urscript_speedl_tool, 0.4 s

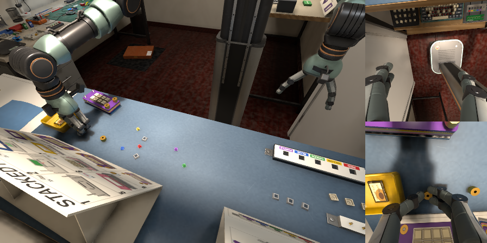R -356 452 385, 0 100 0, 91 0 -42, 6, tips 0 -11 145, 12 11 146, -12 12 146. L 389 409 465, 0 100 1, -87 -1 49, 126, tips 0 75 145, 12 -74 147, -12 -74 147. Base. Camera 471, -2 75 67, 100 3 0

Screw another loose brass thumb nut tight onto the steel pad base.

speedl(in_tool([0.000, -0.002, -0.048, 0.00, 0.00, 0.00]), a=5) # right
rq_move(255) # right
set_thumb([0.000, 0.000, 0.000]) # right
set_index([0.000, 0.000, 0.000]) # right
set_middle([0.000, 0.000, 0.000]) # right
speedl(in_tool([0.000, 0.000, 0.000, 0.00, 0.00, 0.00]), a=5) # left
rq_move(0) # left
set_thumb([0.000, 0.000, 0.000]) # left
set_index([0.000, 0.000, 0.000]) # left
set_middle([0.000, 0.000, 0.000]) # left
set_base([0.000, 0.000, 0.000])
